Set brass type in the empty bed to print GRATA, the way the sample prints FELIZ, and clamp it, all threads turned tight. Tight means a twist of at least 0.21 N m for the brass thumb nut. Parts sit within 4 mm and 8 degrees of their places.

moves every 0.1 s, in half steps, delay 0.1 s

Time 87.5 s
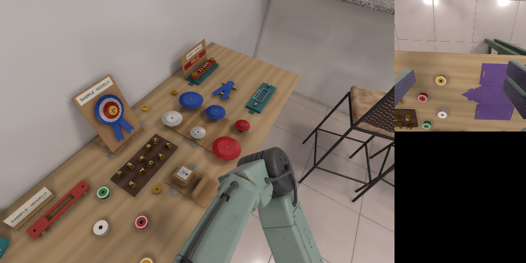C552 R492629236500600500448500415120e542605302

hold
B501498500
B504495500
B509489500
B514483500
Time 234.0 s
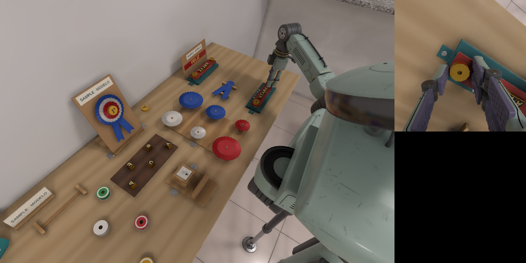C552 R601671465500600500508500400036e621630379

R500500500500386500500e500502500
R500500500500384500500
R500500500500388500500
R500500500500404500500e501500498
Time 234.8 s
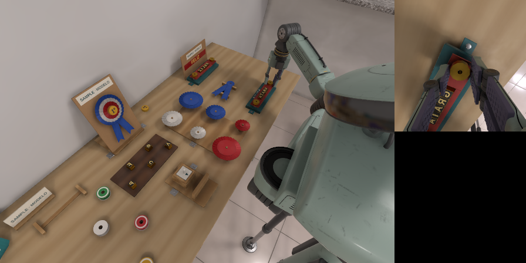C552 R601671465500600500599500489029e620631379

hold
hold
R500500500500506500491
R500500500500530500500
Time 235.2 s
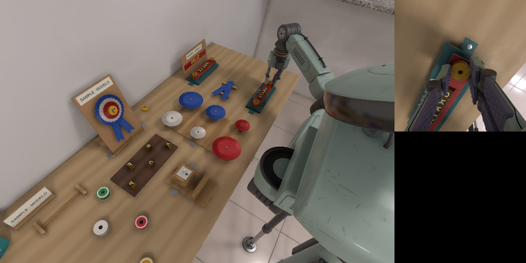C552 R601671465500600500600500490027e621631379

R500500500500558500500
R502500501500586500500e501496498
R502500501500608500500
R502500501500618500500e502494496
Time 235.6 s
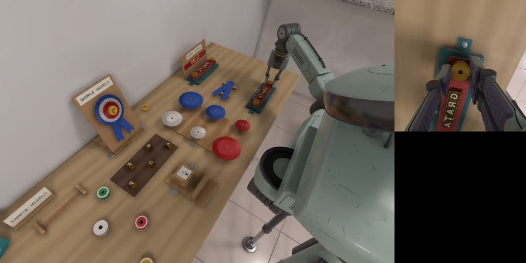C552 R601671465500600500589500454027e621631379

R502500501500618500500
R503500499500620500500e502494496
R503500499500618500500
R503500499500618500500
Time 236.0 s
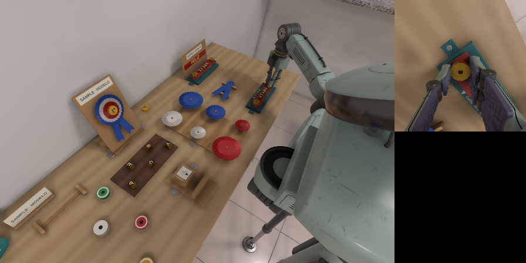C552 R601671465500600500524500403027e621630379

R503500499500620500500e503496499
R501500498500620500500
R501500498498618499500e499490497
R501500498498620499500
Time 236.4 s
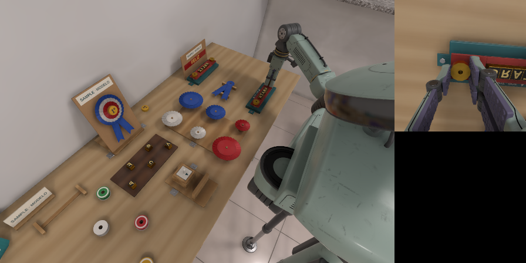C552 R601671465499600500443500418027e621629379

R502500496498618499500
R502500496500620500500e503494499
R502500496500620500500
R499500497498618499500e499494497
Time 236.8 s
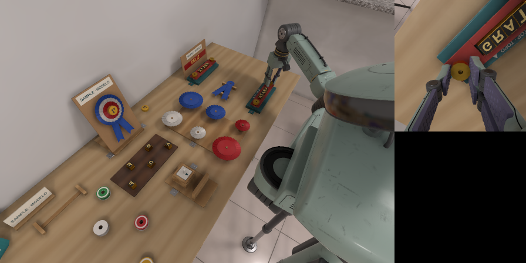C552 R601671465500600501400500491027e621628379

R499500497498616499500
R499500497500620500500e501494498
R499500497500620500500
R498500499499616502500e499490497
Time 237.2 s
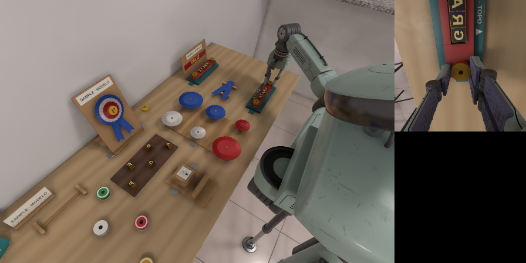C552 R601671465501600500427500569027e621627378

R500500500499608502500
R502500501500604500500
R503500499500594500500e501494498
R503500499500588500500
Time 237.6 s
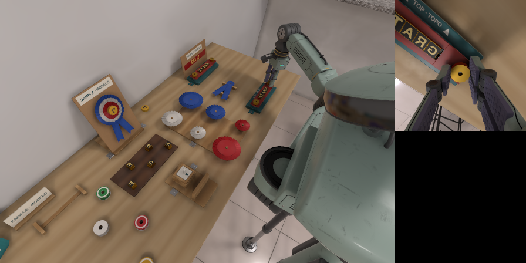C552 R600671465500600500497500600028e621626378

R501500498500578500500
R500500500500570500500
R502500501500560500500e498490499
R503500499498550499500
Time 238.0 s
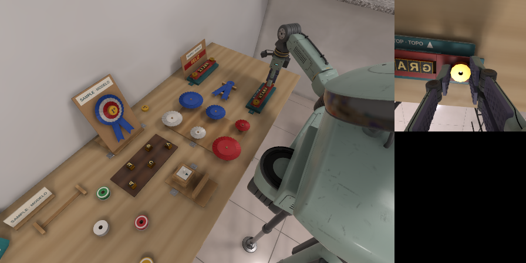C552 R601671465500600500552500586027e621626378

R503500497499538497500
R502500496498522499500
R501500498500510500500
hold
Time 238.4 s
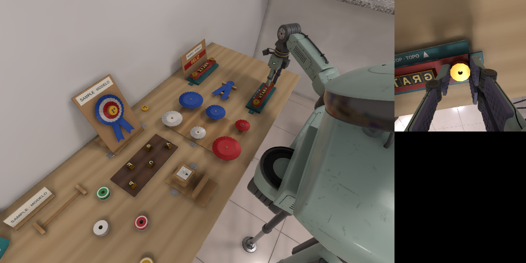C552 R601671465500600500573500569027e620624378

hold
R500500500500500500510
R500500500500500500509
hold
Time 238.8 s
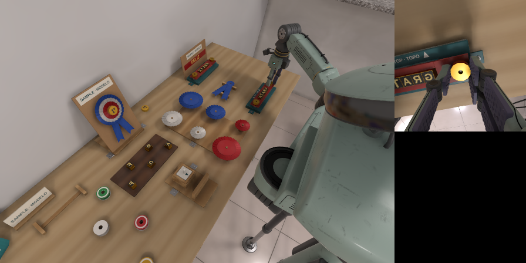C552 R601671465500600500573500568027e621624378

hold
R500498500
R500490500
R500478500
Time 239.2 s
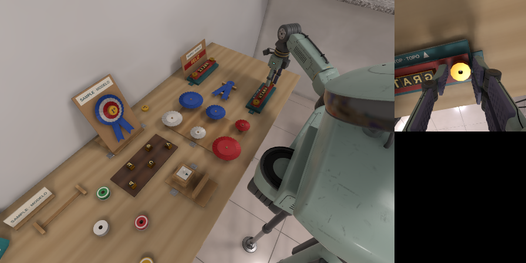C552 R601671465500600500573500568036e620624378

R499460502
R500444500500500500540
R498430495500500500540
R497424490500500500540e484456498
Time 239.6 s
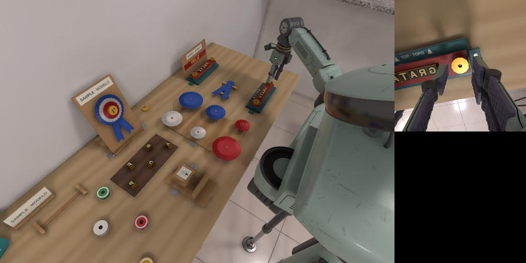C552 R601663465500600500573500568036e619621378

R495420485500500500540
R494420478500500500540
R493428475500500500540
R495438476500500500540
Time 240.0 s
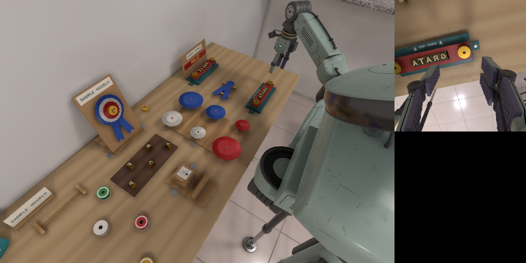C552 R600647462500600500573500568066e616613377

R496454483500500500540e496488498
R498470488498500499537e497500503
R498486495
R499496497
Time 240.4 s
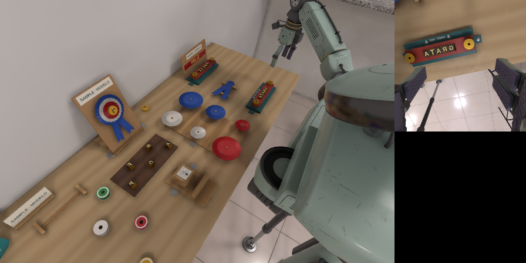C552 R599636458500600500573500568101e616610376

hold
hold
hold
hold
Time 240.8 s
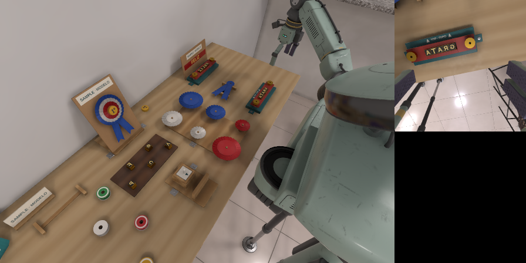C552 R599636457500600500573500568120e615609376

hold
hold
hold
hold
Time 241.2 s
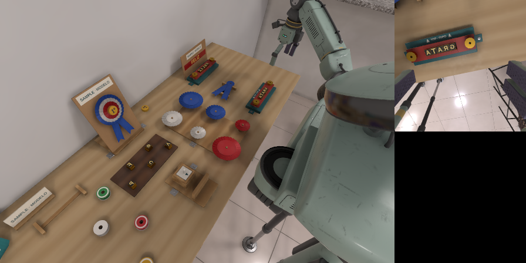C552 R599636457500600500573500568120e615609376

hold
hold
hold
hold
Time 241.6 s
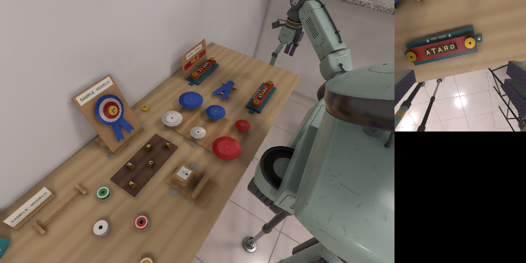C552 R599636457500600500573500568120e615609376

done
